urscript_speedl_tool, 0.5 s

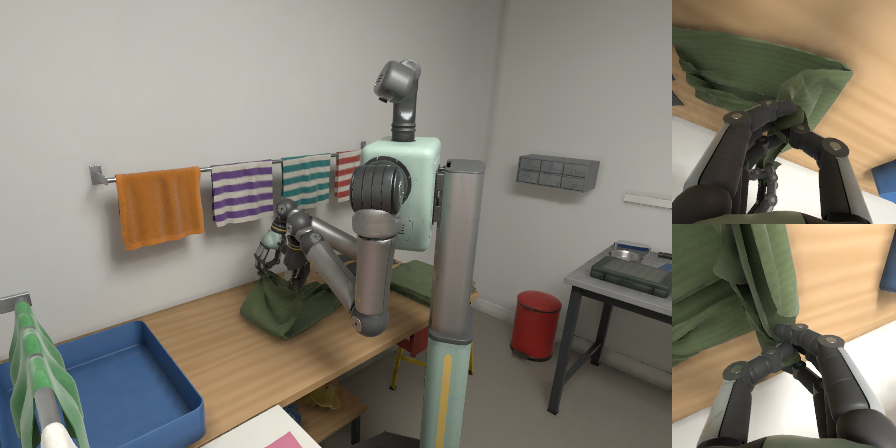R -256 595 1354, -35 93 -12, -77 -36 -52, 0, tips 0 1 140, 23 -2 142, 0 16 149, -23 -3 142. L -136 594 1241, -11 95 29, -52 19 -83, 0, tips 0 3 140, 23 3 141, 0 -14 146, -23 -5 144. Base. Camera 1550, 0 30 95, 100 -1 0

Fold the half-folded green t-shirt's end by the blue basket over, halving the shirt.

speedl(in_tool([-0.034, -0.085, -0.012, 0.01, 0.10, 0.01]), a=5) # right
rq_move(255) # right
set_thumb([0.000, 0.000, 0.000]) # right
set_index([0.000, 0.000, 0.000]) # right
set_middle([0.000, 0.000, 0.000]) # right
set_ring([0.000, 0.000, 0.000]) # right
speedl(in_tool([0.021, -0.088, 0.032, 0.09, 0.15, -0.03]), a=5) # left
rq_move(255) # left
set_thumb([0.000, 0.000, 0.000]) # left
set_index([0.000, 0.000, 0.000]) # left
set_middle([0.000, 0.000, 0.000]) # left
set_ring([0.000, 0.000, 0.000]) # left
set_base([0.000, 0.000, 0.000])
